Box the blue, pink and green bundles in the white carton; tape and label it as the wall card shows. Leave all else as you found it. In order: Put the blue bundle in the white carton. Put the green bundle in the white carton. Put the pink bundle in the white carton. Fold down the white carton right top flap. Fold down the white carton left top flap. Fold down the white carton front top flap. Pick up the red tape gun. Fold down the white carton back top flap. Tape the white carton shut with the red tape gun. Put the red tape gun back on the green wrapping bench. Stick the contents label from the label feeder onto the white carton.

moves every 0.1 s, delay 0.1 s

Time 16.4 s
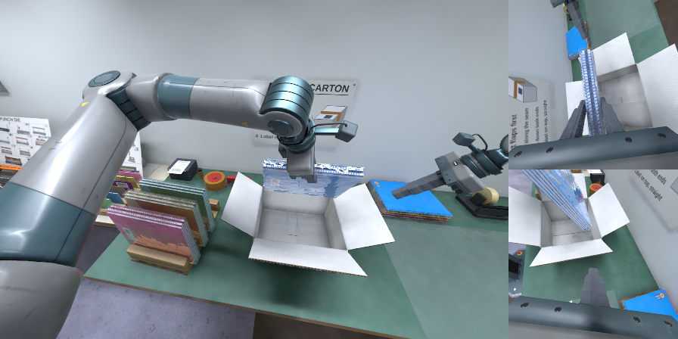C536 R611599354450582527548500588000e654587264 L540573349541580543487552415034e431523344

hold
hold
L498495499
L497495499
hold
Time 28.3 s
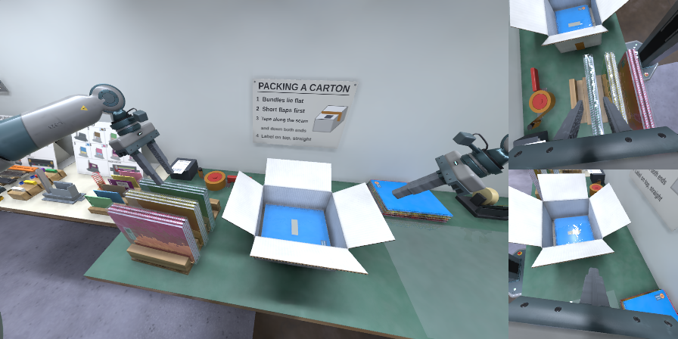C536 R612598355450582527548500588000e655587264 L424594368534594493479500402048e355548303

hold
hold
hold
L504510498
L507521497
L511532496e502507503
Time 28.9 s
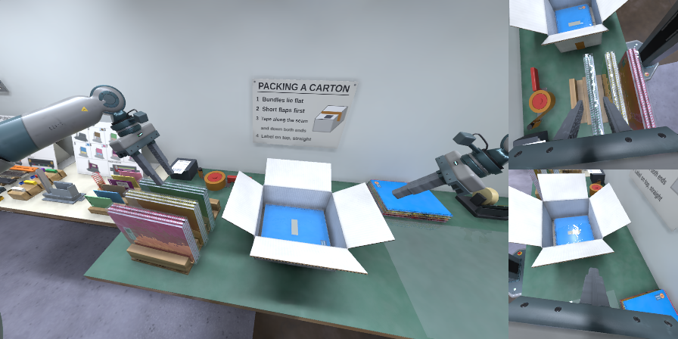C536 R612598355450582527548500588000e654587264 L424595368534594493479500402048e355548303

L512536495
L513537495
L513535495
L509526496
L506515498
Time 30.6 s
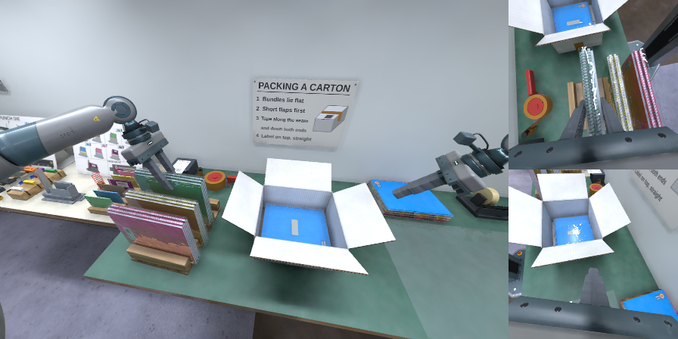C536 R612598354450582527548500588000e655587264 L430598366533594492479499402034e356550304

L500417499e512469511
L501418499e514469512
L501418499e515467511
L502420498
L511428497503500499500
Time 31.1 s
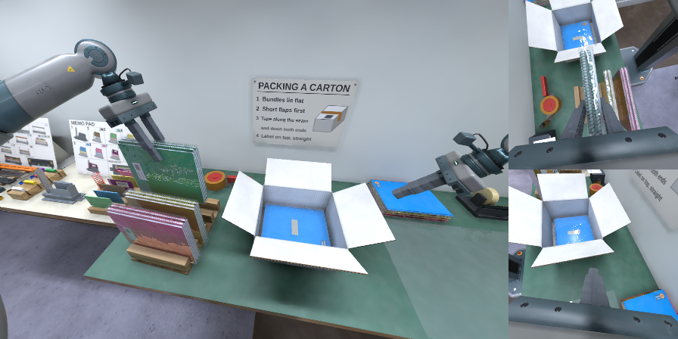C536 R612598354450582527548500588000e655587264 L430568366533594492479499402034e360538308

L523441494505500499500
L542461491508499498500
L557478488510499498500
L569490486511499497500e516489513
L573496485511499497500e519490516
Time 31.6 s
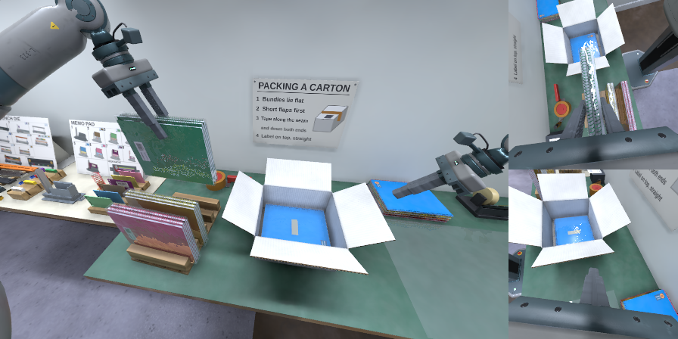C536 R612598354450582527548500588000e655587264 L442551364535594500480507402034e365529312

L576498484511500497500e523487518
L576499484512500497500
L576499484512500497500
L576500484512499497500
L576500484512499497500
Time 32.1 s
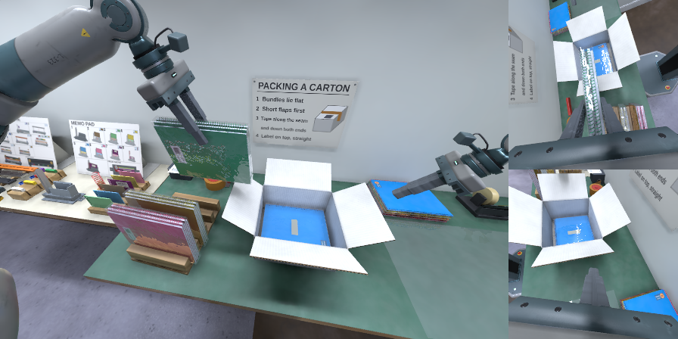C536 R612598354450582527548500588000e654587264 L470552360537592515482523404034e373525318

L576501485512499497500e545482526
L576502485512500497500e550481526
L575502485513500497500e553481525
L575503485513500498500e559481525
L575503486513499497500e564482524
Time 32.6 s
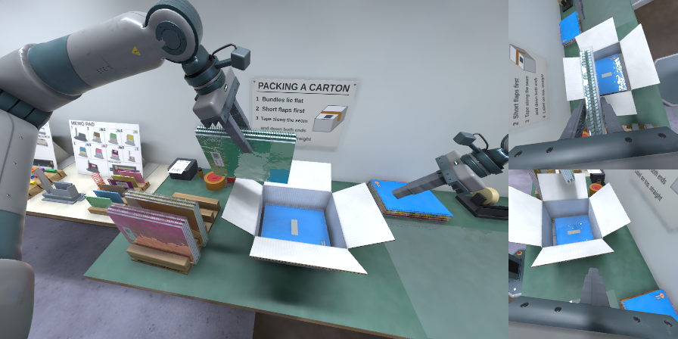C536 R612598354450582527548500588000e654587264 L499554355539587529485538409034e389519328

L574506486513499497500e567485522
L571511486513499497500e567489520
L563524486513500497500e564499519
L554537486513500498500e560507518
L546548486513500498500e557518519
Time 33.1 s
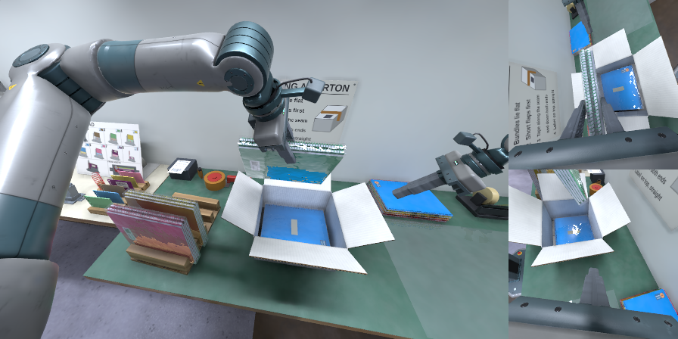C536 R612598354450582527548500588000e654587264 L526560351541580543487552416034e413513337

L540551487512500498500e556522517
L528538489509500498500e543519512
L516521493e525512507
Le511505502
hold
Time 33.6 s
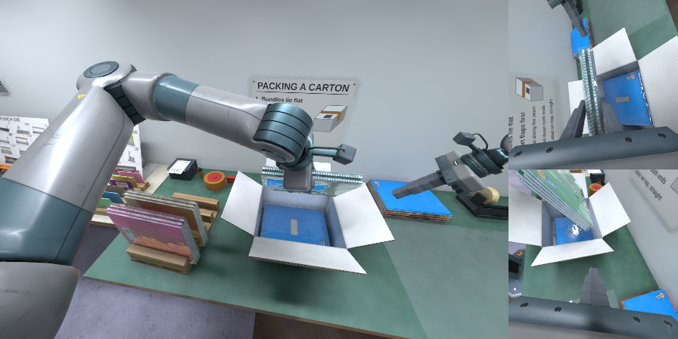C536 R611598354450582527548500588000e653587264 L539576347542575552488561422034e431519342

hold
L499496499
L499499499
L499516501505500499500
L498536503507500499500
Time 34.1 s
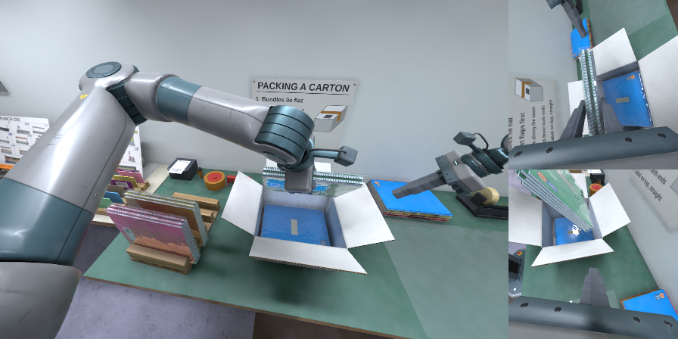C536 R611598354450582527548500588000e654587264 L540577347542574552488561422034e432520343

L497553504508500499500e509542512
L498560505508500499500e511547512
L498559504508500499500e511547510
L498554503507500499500e509545508
L498545502506500499500e509540505
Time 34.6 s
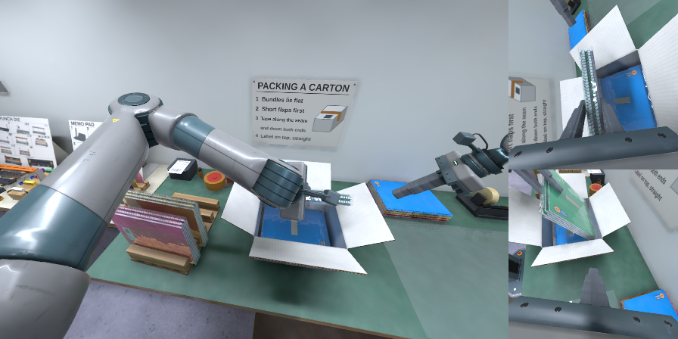C536 R611598354450582527548500588000e654587264 L540598350543568559490568428034e435534346

L498537502505500500500e506533504
Re499500502 L498531502505500500500e506529503
Re499500503 L498525502505500500500e505525502
Re499500503 L498517501e504518501
L499509500503500500540e502510501
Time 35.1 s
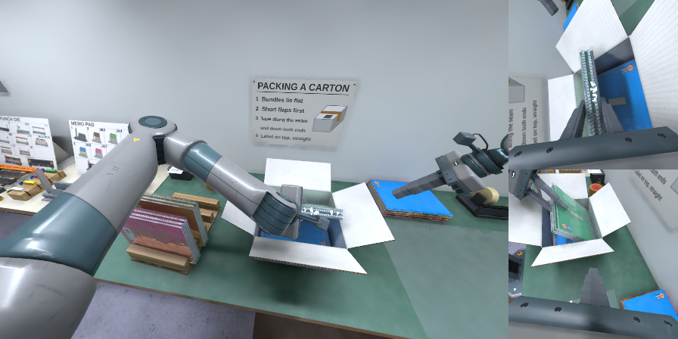C536 R611598354450582527548500588000e654587264 L540613351544566562490572431034e437547348

L499502499501500500540e501503500
L498501499499500500538
L499499500498500500500
L499499500496500501539
L498503499490499502500
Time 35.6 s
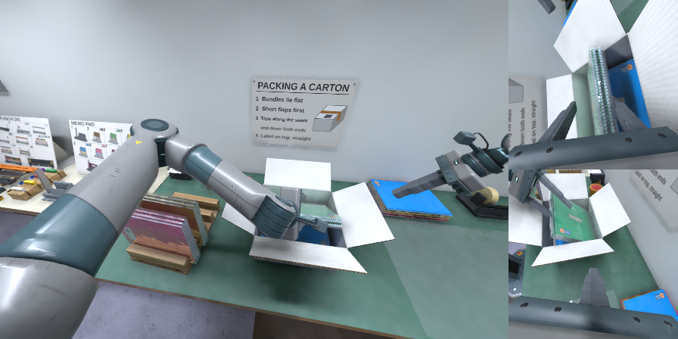C536 R611598355450582527548500588000e654587264 L540614352544565562490572431096e438549349

L498508496483500503517
L498512494477500503500
L497515494475500504500
L498516493473500504500e489495499
L498517493473500504500
